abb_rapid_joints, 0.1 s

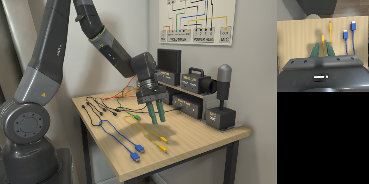R joints -21 32 104 -33 54 123, 493 5 72, 8 -44 -89, -98 -18 0, 25. Torso joints 369. Base. Camera 207 -629 375, 30 91 -27, 95 -32 -3
MoveAbsJ [-21.3,31.8,104.3,-32.9,54.2,123.0], vmax, fine, tool0;
g_MoveTo 24.8;
Set_torso [369.3];
Set_base [0.0,0.0,0.0];

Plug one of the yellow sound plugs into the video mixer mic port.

MoveAbsJ [-20.9,32.2,104.6,-33.3,53.4,123.2], vmax, fine, tool0;
Set_base [0.1,0.1,0.0];
